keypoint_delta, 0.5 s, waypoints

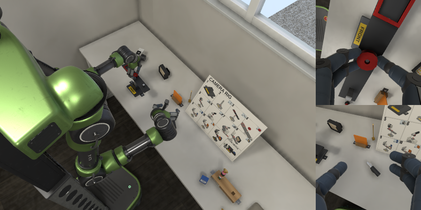R 55 1036 618, 36 64 67, 88 0 -47, 69, tips 0 -44 146, 12 42 147, -12 42 147. L -143 1174 956, -4 100 -5, 58 6 81, 23, tips 0 20 145, 12 -19 146, -12 -19 146. Base. Camera 2124, 0 85 53, 100 0 0

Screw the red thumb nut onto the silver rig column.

R500500500497500503505500498t500500499i500500500m500500500 L500503500505500506494499492t500505500i500495500m500495500 B500500500
